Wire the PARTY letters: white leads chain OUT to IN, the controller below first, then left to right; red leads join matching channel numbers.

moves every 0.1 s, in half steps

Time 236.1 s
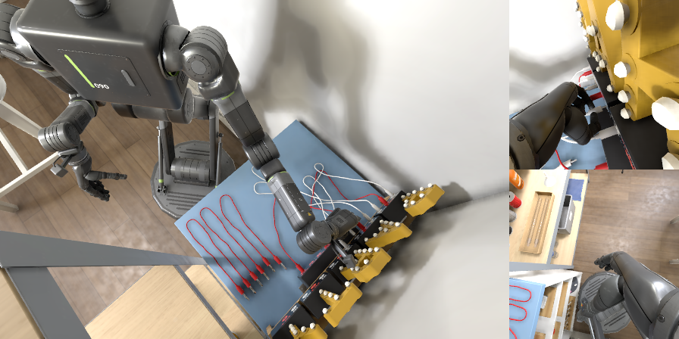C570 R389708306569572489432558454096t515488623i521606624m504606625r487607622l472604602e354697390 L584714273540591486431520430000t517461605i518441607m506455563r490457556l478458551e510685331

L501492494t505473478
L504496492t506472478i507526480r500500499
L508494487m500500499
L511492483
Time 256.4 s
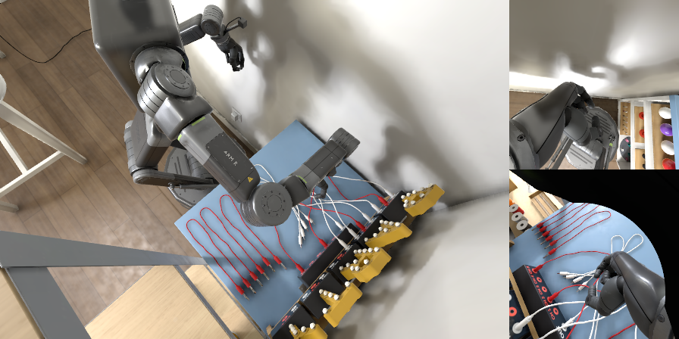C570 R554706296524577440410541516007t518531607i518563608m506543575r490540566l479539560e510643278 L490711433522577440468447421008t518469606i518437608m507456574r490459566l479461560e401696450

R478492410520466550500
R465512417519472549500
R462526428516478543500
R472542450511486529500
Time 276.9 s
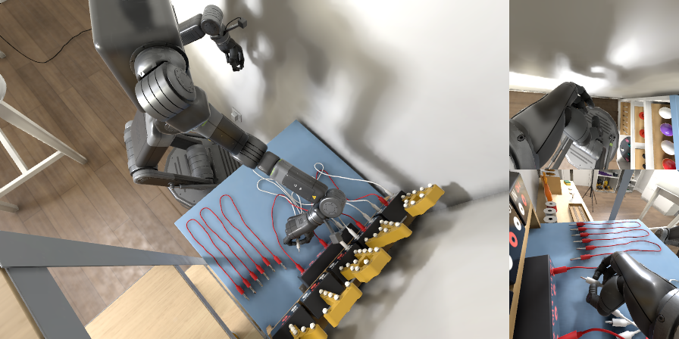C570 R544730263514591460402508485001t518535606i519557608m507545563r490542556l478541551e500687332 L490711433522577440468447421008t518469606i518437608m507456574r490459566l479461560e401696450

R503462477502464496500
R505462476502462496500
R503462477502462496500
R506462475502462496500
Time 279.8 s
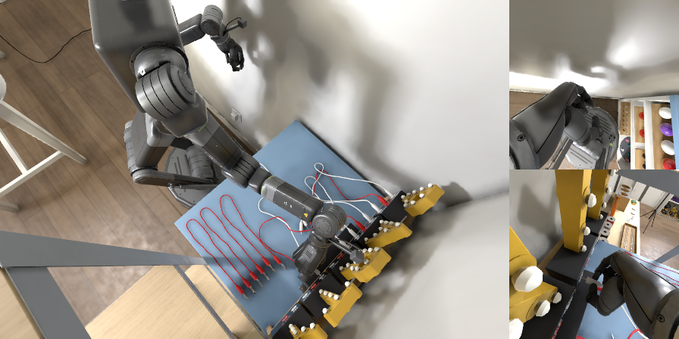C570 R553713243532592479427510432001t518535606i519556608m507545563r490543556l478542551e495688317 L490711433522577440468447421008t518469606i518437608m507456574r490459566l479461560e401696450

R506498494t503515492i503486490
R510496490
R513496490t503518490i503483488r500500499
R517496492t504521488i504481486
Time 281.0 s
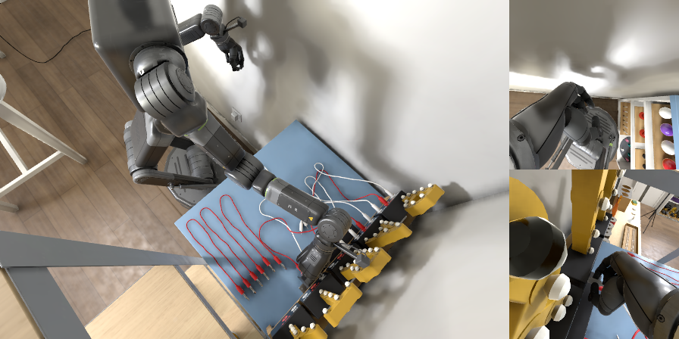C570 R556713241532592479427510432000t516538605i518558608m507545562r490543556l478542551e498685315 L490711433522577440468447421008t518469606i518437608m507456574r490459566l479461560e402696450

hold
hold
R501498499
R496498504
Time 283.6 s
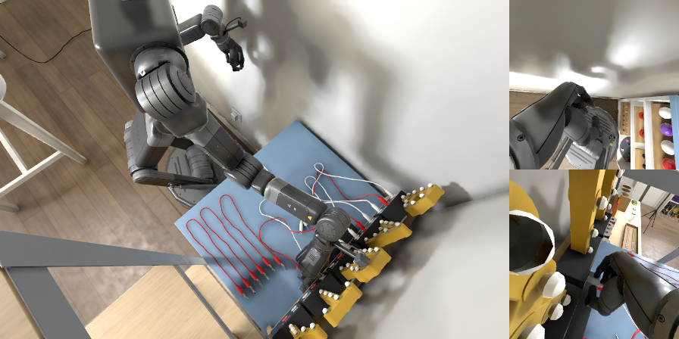C570 R555713241532592479427510432007t518531606i518564608m507543573r490540564l478540556e497686315 L490711433522577440468447421008t518469606i518437608m507456574r490459566l479461560e401696450

R496488504r500500502l501499503
R488482508l500500502
R479476509497500500500r500500501
R462476509496500501500m500500501
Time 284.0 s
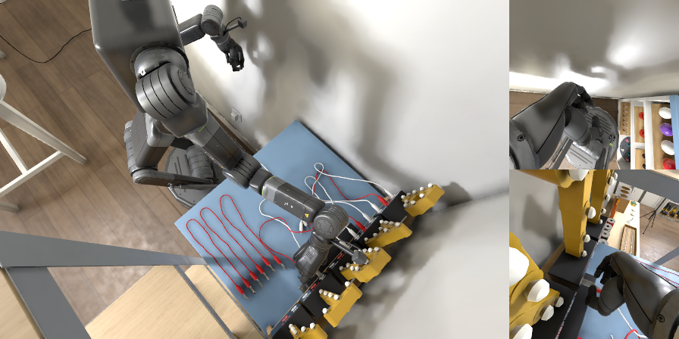C570 R553710242532592478427510432007t518531606i518564608m507543573r490540566l479539560e496687316 L490711433522577440468447421008t518469606i518437608m507456574r490459566l479461560e401696450

R440484504493500501500
R425502505491500503500
R422522513490500504500
R429540524490500504500
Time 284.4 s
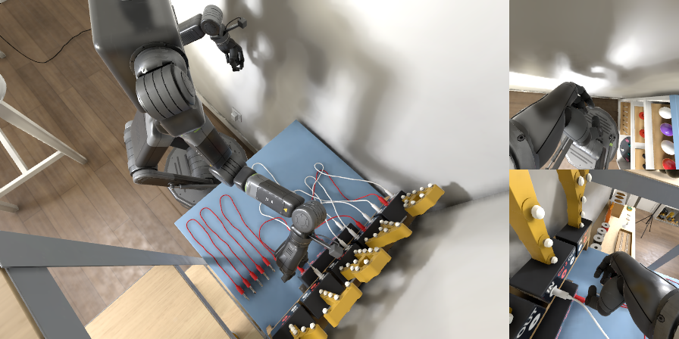C570 R537711244531591473427504431007t518531606i518564608m507543574r490540566l479539560e484693320 L490711433522577440468447421008t518469606i518437608m507456574r490459566l479461560e401696450

R440554532491500503500
R448564535493500504500e430522539
R464568532e444516531
R475564526e458510526
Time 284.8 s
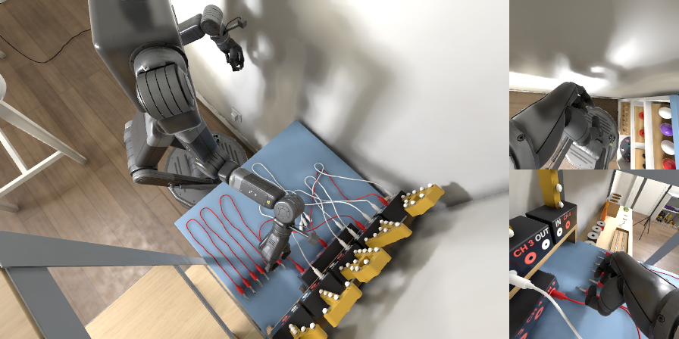C570 R527724250529591469427500431007t518531606i518564608m507543574r490540566l479539560e471698328 L490711433522577440468447421008t518469606i518437608m507456574r490459566l479461560e401696450

R487550518e475506518
R494530511
R497514506
hold
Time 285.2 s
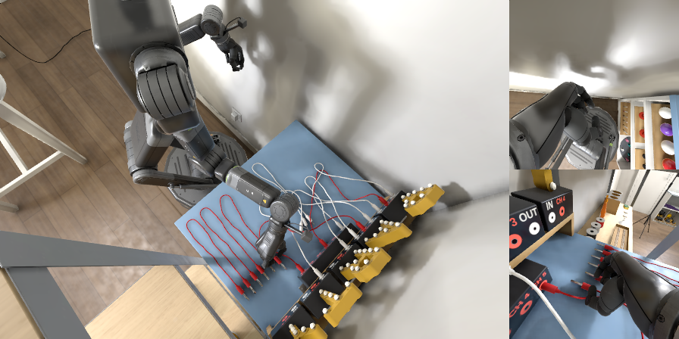C570 R525730251529591469427500431007t518531606i518564608m507543574r490540566l479539560e467699330 L490711433522577440468447421008t518469606i518437608m507456574r490459566l479461560e402696450

hold
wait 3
R503498500
hold
R503498500
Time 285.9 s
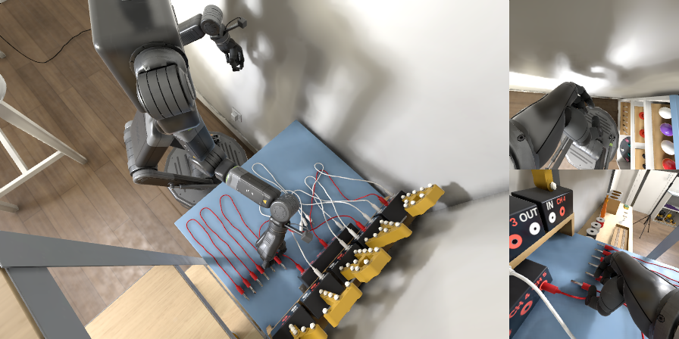C570 R526730251529591469427500431007t518531606i518564608m507543574r490540566l479539560e467699330 L490711433522577440468447421008t518469606i518437608m507456574r490459566l479461560e401696450

hold
hold
R489504505500502500500t500498500i500501500
R474510508
R459516509499504501500t500499500
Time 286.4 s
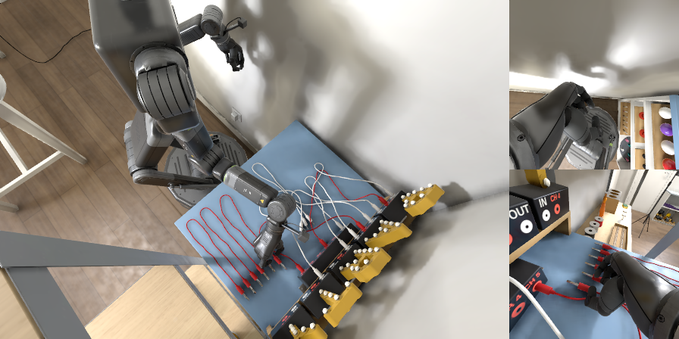C570 R523731252529591469427500432009t518530606i518564608m507543574r490540566l479539560e465699331 L490711433522577440468447421008t518469606i518437608m507456574r490459566l479461560e401696450

R455518507499504501500
R460520507500504500500e456502500
R472522505e455500485
R487522501500502500500e472500482
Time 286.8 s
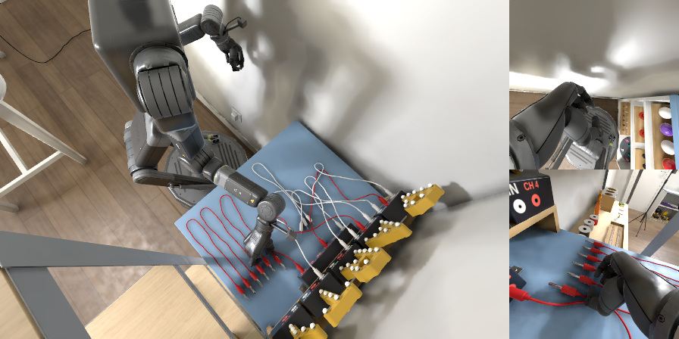C570 R515736253528591468425500434009t518530606i518565608m507543574r490540566l479539560e457699332 L490711433522577440468447421008t518469606i518437608m507456574r490459566l479461560e401696450

R502518496
R513510490
R517502486
R515500486
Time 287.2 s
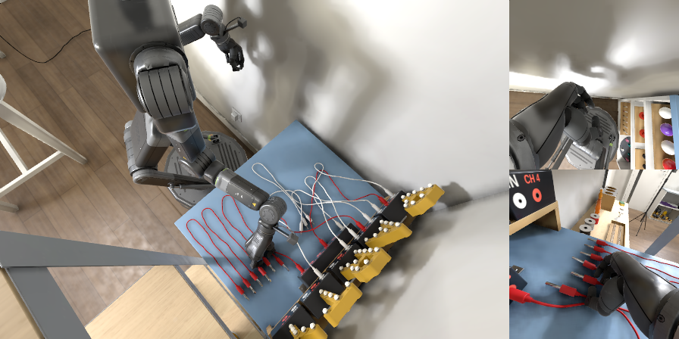C570 R516738251528591468425500434009t518530606i518565608m507543574r490540566l479539560e458699329 L490711433522577440468447421008t518469606i518437608m507456574r490459566l479461560e402696450

R512500489
R503502497
R498502504
R496502507
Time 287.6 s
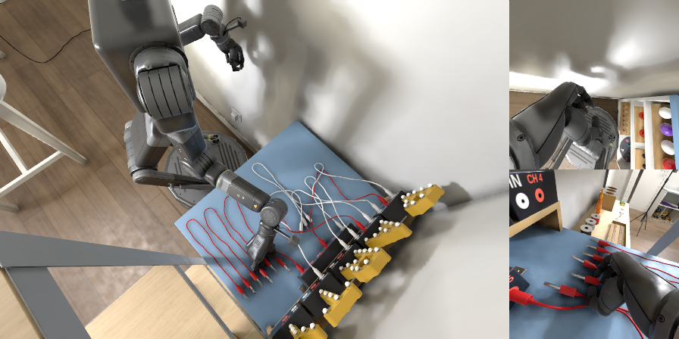C570 R517739250528591468425500434009t518530606i518565608m507543574r490540566l479539560e459699328 L490711433522577440468447421008t518469606i518437608m507456574r490459566l479461560e401696450

hold
hold
hold
R503500497t500503500i500497500
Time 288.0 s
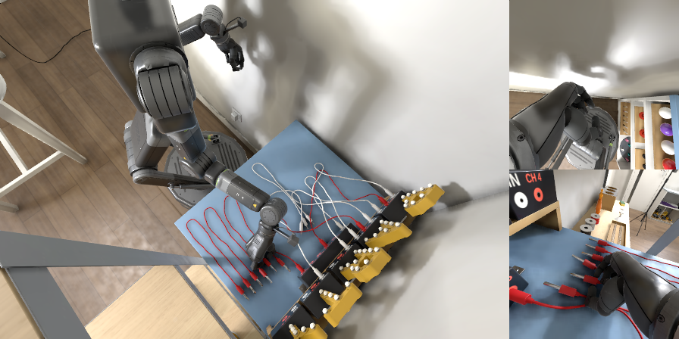C570 R517739250528591468425500434009t518530606i518565608m507543574r490540566l479539560e459699329 L490711433522577440468447421008t518469606i518437608m507456574r490459566l479461560e401696450

R504502496t499505500i500495500
Rt500505500
Rt500503500i501495500
Ri501495500
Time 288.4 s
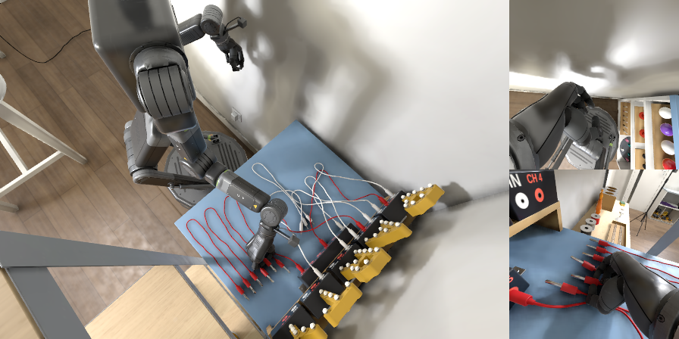C570 R517739249528590468425500434003t518534607i518560608m507543574r490540566l479539560e459699328 L490711433522577440468447421008t518469606i518437608m507456574r490459566l479461560e401696450

Rt500499499i500498499
Rt500505497i501493497m500500498r500500498l500500498
R503502500t501511494i502489494m500500497r500500497
Rt501512494i502488494m500500497l501500497
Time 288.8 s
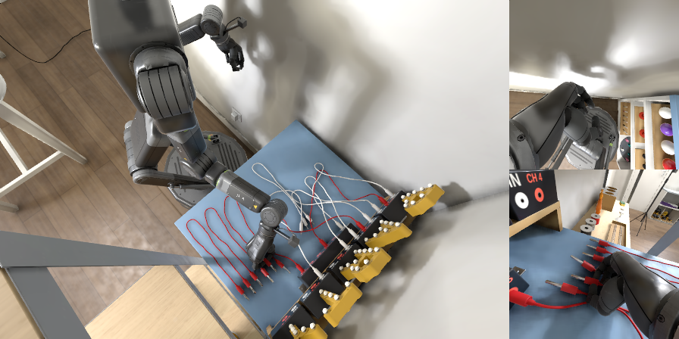C570 R517739249528591468425500434001t518534606i519558607m507543573r490540564l479539558e459699328 L490711433522577440468447421008t518469606i518437608m507456574r490459566l479461560e402696450

Rt501512494m500500497r500500497l501501497
Ri502489494m500500497r500500497
Rm500500497r500500497l500500498
Rt501512494m500500497r500500497l500500498
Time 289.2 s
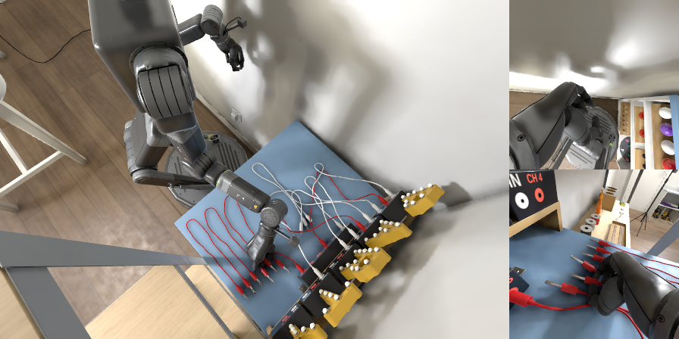C570 R517739249528591468425500434001t518535606i518557607m507543569r490540561l479540555e459699328 L490711433522577440468447421008t518469606i518437608m507456574r490459566l479461560e402696450

R501500501
R503492500i502488494m500500497r500501497l500501498
R504484502501498499500
R511470500504496496500t501509495i502491495m500500497l500501498
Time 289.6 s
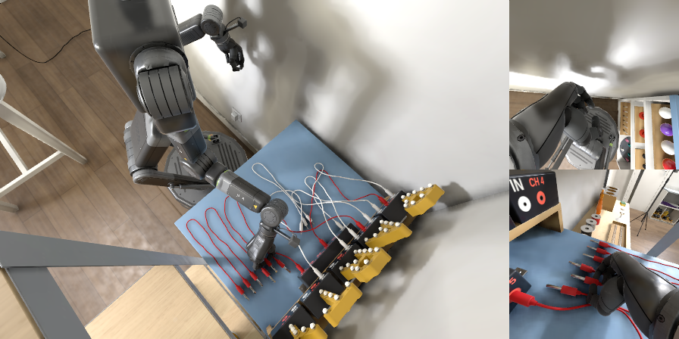C570 R517738249528591468425500434001t518535606i518557607m507543566r490541558l479541553e459699328 L490711433522577440468447421008t518469606i518437608m507456574r490459566l479461560e402696450

R518458502504494493500t500506497i501494497m500501498r499501498l500501498
R539456507507496490500m500501498
R560466514510498488500m500501499r500501499
R572478520512498489500r500502499e551494493
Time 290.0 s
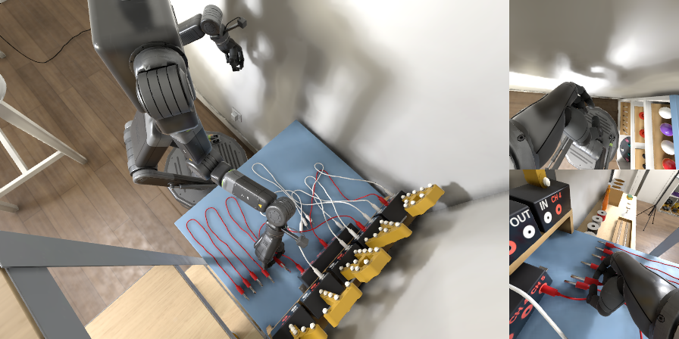C570 R527730251536590475427510432002t517534606i518557607m507544563r490542556l478542551e464699327 L490711433522577440468447421008t518469606i518437608m507456574r490459566l479461560e402696450

R570490527510498490500e545494498
R563498534507500493500e539494507
R554504540506500494500
R551508540506502494500
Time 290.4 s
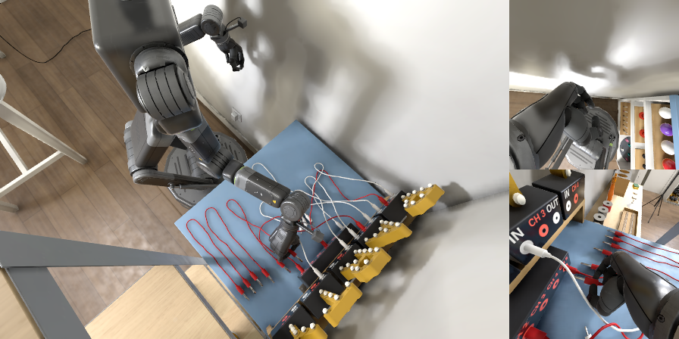C570 R539730258540589480428517432002t517534606i518557607m507545563r490543555l478542551e473698328 L490711433522577440468447421008t518469606i518437608m507456574r490459566l479461560e401696450

R553510541506504494500
R554514540507510496500
R556516535509514497500
R545516524507512499500
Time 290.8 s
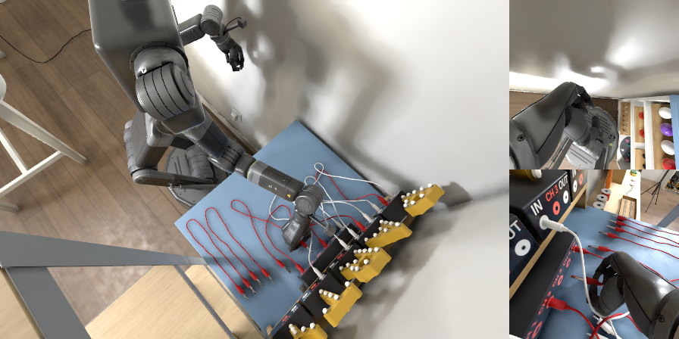C570 R549733265542589482425523438002t517534606i518557607m507545563r490543555l478542551e482695332 L490711433522577440468447421008t518469606i518437608m507456574r490459566l479461560e401696450

R529510511503506500500
R514506503
R504500502500502500500
hold
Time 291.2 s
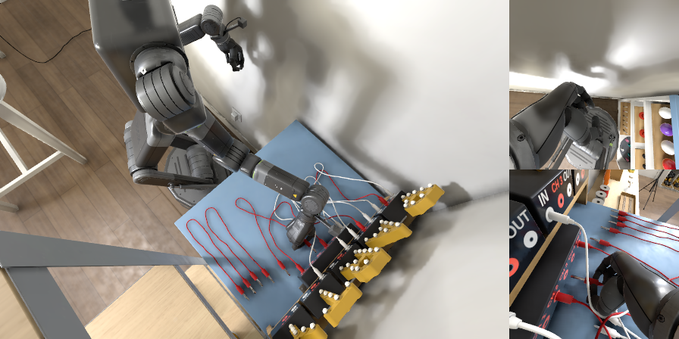C570 R553735266541589482423523441002t517534606i518557607m507545563r490543555l478542551e486694332 L490711433522577440468447421008t518469606i518437608m507456574r490459566l479461560e401696450

hold
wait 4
R500500503
hold
hold
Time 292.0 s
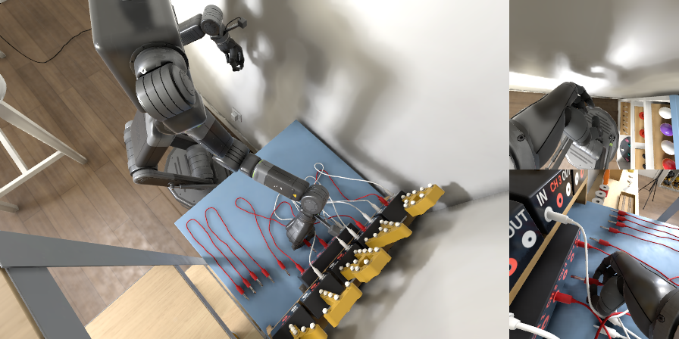C570 R552735266541589482423523441002t517534606i518557607m507545563r490543555l478542551e486694332 L490711433522577440468447421008t518469606i518437608m507456574r490459566l479461560e401696450

R501498501
hold
R503498500
R506496497
R509496495501500501500
R510496493
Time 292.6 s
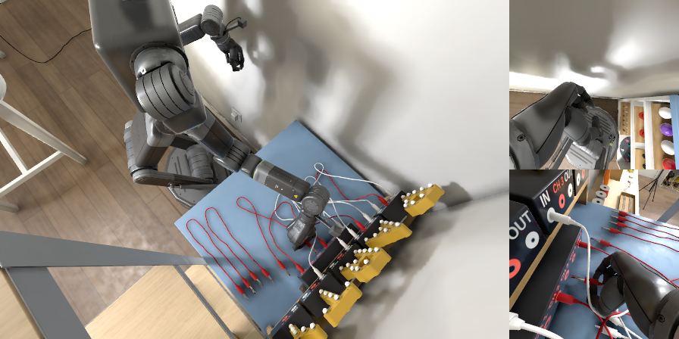C570 R553735265541590482423523441002t517534606i518557607m507545563r490543555l478542551e487693331 L490711433522577440468447421008t518469606i518437608m507456574r490459566l479461560e401696450

R510496493
R510496493
R507498493
hold
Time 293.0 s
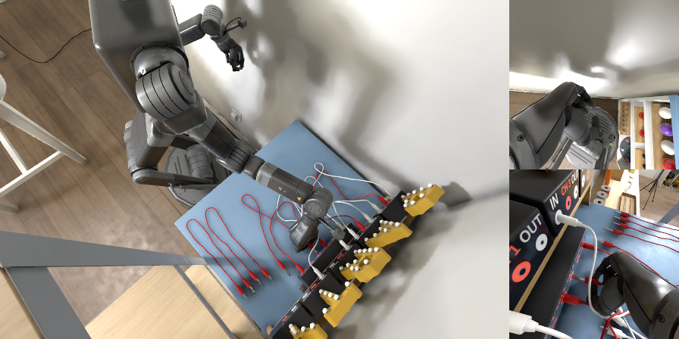C570 R555734264540590482423523441002t517534606i518557607m507545563r490543555l478542551e489692330 L490711433522577440468447421008t518469606i518437608m507456574r490459566l479461560e401696450

R501498501
hold
hold
R504500499
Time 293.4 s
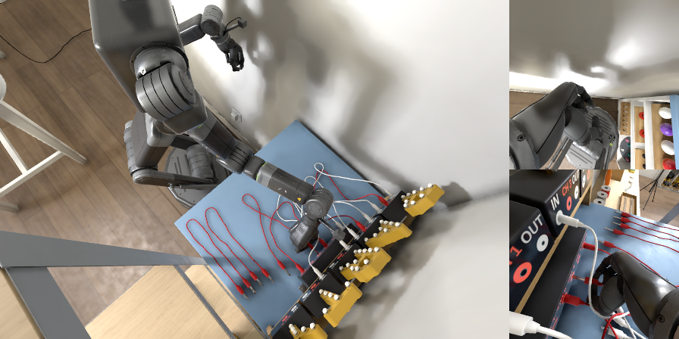C570 R555734263540590482423523441002t517534606i518557607m507545563r490543555l478542551e489692330 L490711433522577440468447421008t518469606i518437608m507456574r490459566l479461560e401696450

R507500493t502510495i502491495m500500501r500500501l500500501
R510498490t502515492i503486492
R512498489
R512498489m500500499
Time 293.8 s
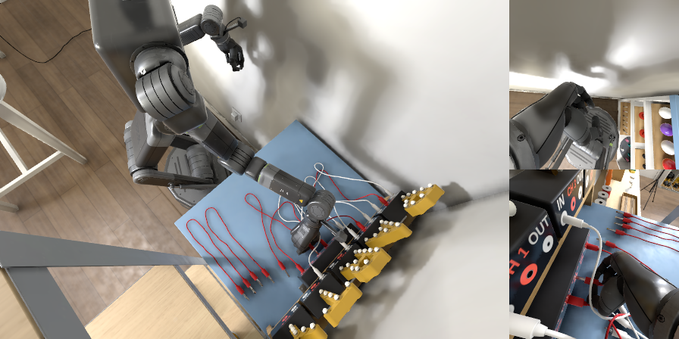C570 R556735262540590483423523441001t517534606i519557607m507545564r490543556l478542551e491691328 L490711433522577440468447421008t518469606i518437608m507456574r490459566l479461560e401696450

R515496486t503518490i503483490l500500499
R517498486t504521487i504481487
R517498486t505524484i505478484r500500499
R519496485t505526482i505476482
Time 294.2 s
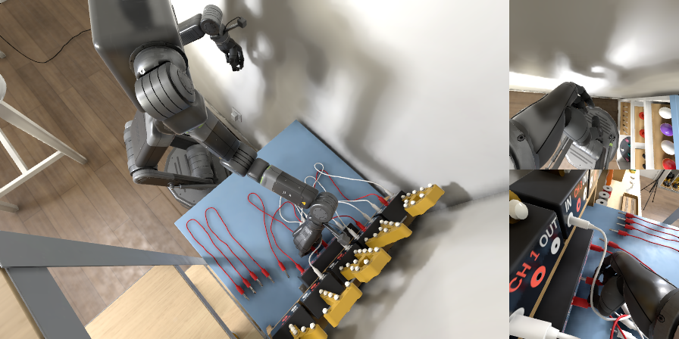C570 R558735260540590483422523441001t515535606i519557607m507545563r490543556l478542551e493690327 L490711433522577440468447421008t518469606i518437608m507456574r490459566l479461560e401696450

R522496482t506528480i506474479
R522496482t508529479i507473478
R519496482
Rt509528479
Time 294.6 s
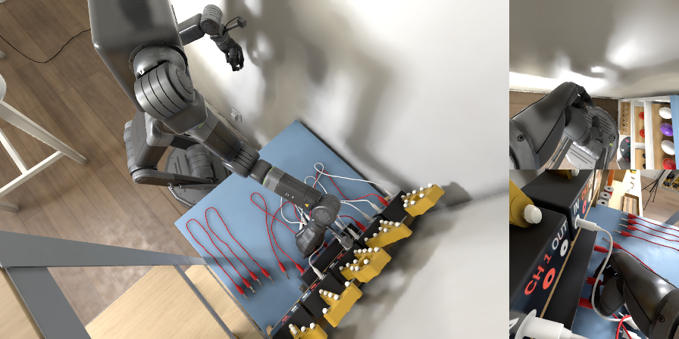C570 R560734259540590483422523442000t513537605i518558607m507545563r490543556l478542551e495689325 L490711433522577440468447421008t518469606i518437608m507456574r490459566l479461560e401696450

R510496490
hold
hold
hold
R503500500500500500500
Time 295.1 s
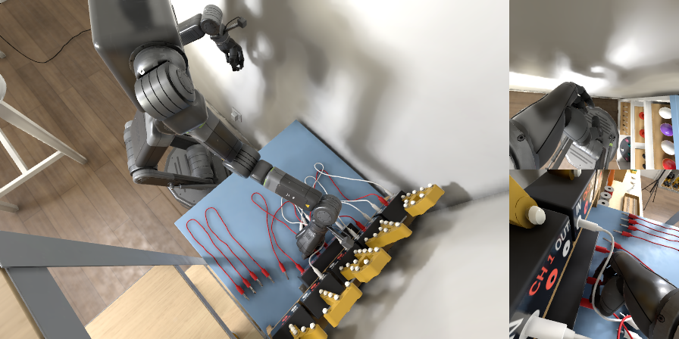C570 R560734258540590483422523442000t513537605i518558608m507545563r490543556l478542551e495689325 L490711433522577440468447421008t518469606i518437608m507456574r490459566l479461560e401696450

hold
hold
hold
R501500501
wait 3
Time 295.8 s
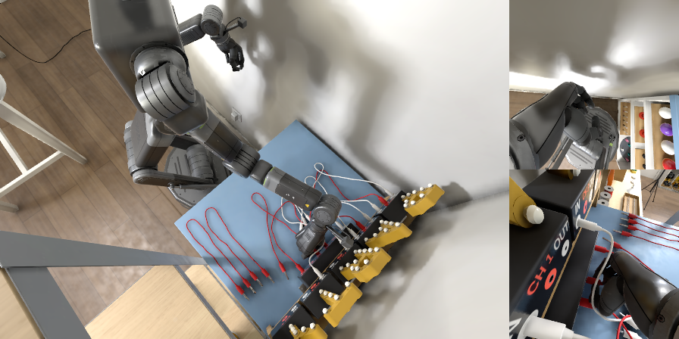C570 R560734258540590483422523442000t514537605i518558607m507545563r490543556l478542551e495689325 L490711433522577440468447421008t518469606i518437608m507456574r490459566l479461560e401696450

hold
R501498501
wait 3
Rt508527480i507473479l500500501
Rt506518489i504482488m500500504r500500503l501500501
Rt504503498i501496497m500499506r500496505l501498505
Rt503496501i499504500m500497509r500499507l501498508
Rt503495501i499505500m499499508r500499504
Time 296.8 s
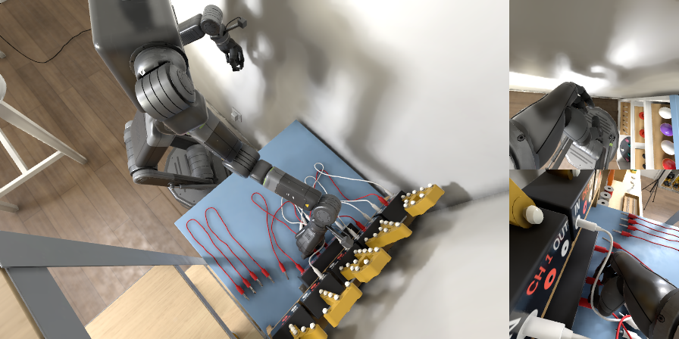C570 R560734259540590483422523442000t515536605i518558607m507544567r490541559l478540554e495689326 L490711433522577440468447421008t518469606i518437608m507456574r490459566l479461560e401696450

Ri499504500r500500502
Rt502497501m500501502r500500502
Rt501498501m500501501
R501500501i500499500r500500502
